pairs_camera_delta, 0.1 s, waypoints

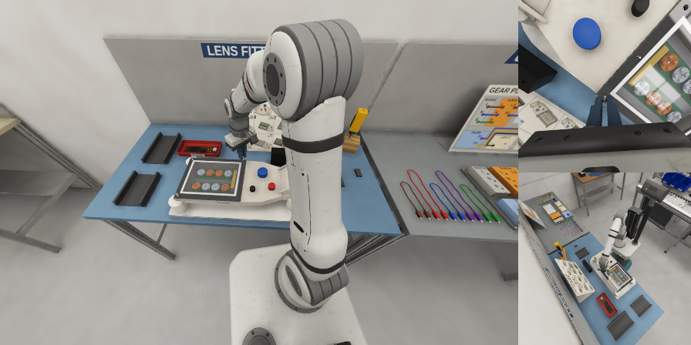R -70 -72 727, -1 62 78, -74 52 -42, 8. Base. Head -8 51. Camera 641, 0 -63 -78

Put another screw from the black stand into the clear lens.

position x=+0 y=+5 z=+5 rotation rx=+0.5 ry=+0.0 rz=-0.5 grip=-8 | base forward=+1 left=+0 turn_left=+0.0 | head pan=+0.7 tilt=-0.2
